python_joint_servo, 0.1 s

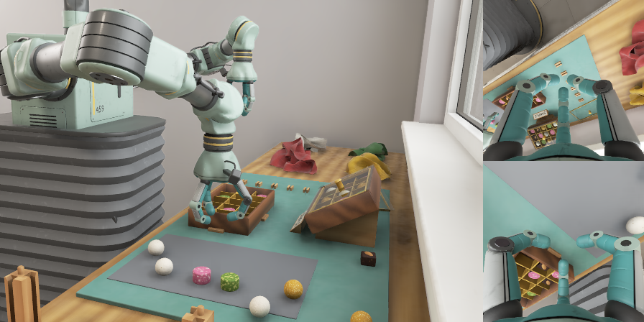R joints 102 36 -115 116 -113 82 47, 436 -161 59, 0 0 -100, -99 -13 0, 44, tips 0 -30 132, 26 15 133, -26 15 133. L joints 102 70 -78 124 157 -135 12, 362 346 230, 1 0 -100, 8 100 0, 15, tips 0 15 147, 14 -8 147, -13 -8 147. Torso joints 319. Base. Camera 676 -999 384, -22 95 -22, 97 23 4
right.servo_j([1.779, 0.629, -2.016, 2.024, -1.969, 1.432, 0.814])
right.gripper.move(0.044)
right.move_thumb(0.000, -0.030, 0.132)
right.move_index(0.026, 0.015, 0.133)
right.move_middle(-0.026, 0.015, 0.133)
left.servo_j([1.772, 1.225, -1.354, 2.163, 2.738, -2.359, 0.216])
left.gripper.move(0.015)
left.move_thumb(0.000, 0.015, 0.147)
left.move_index(0.014, -0.008, 0.147)
left.move_middle(-0.013, -0.008, 0.147)
torso.move(0.319)
base.move(0.000, 0.000, 0.000)

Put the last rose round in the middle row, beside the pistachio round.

right.servo_j([1.835, 0.783, -2.103, 2.001, -1.939, 1.399, 0.466])
left.servo_j([1.770, 1.226, -1.354, 2.163, 2.736, -2.359, 0.214])
left.move_thumb(0.000, 0.016, 0.147)
left.move_index(0.013, -0.007, 0.147)
left.move_middle(-0.013, -0.007, 0.147)
